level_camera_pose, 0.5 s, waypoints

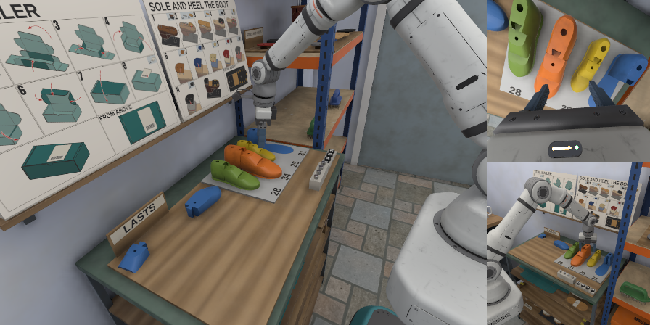R 33 383 801, -10 99 3, 0 -3 100, 79. Base. Camera 501, -3 51 86, 100 7 0
R508596450490599503500497600079 B500500500

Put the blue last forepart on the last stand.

R493596419494600501449496586079
